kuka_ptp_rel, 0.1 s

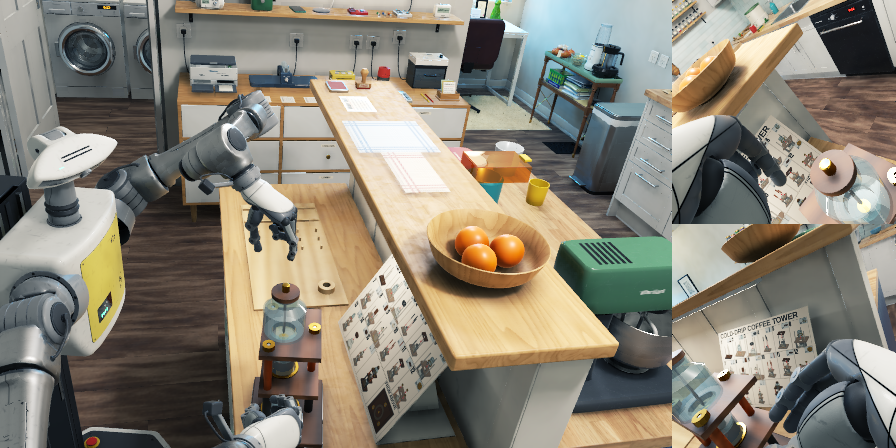R joints 20 69 3 88 -53 77 -169, 524 -361 1090, -29 82 -50, 94 33 0, 19, tips 16 33 134, 25 69 135, 6 68 135, -11 69 131. L joints 115 45 -65 122 86 -89 87, 504 -61 1217, 5 1 -100, -95 31 -4, 37, tips 13 -14 134, 16 -88 136, 6 -47 80, -11 -44 71. Torso joints 641. Base. Camera 590 -1080 1888, 3 86 -50, 100 1 8

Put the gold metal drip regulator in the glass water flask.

R: PTP_REL {A1 -0.05, A2 -0.02, A3 0.03, A4 -0.03, A5 0.01, A6 0.02, A7 -0.06}
R: GRIP(19.3)
L: PTP_REL {A1 0.07, A2 3.36, A3 0.83, A4 3.17, A5 1.80, A6 0.27, A7 0.21}
L: GRIP(37.9)
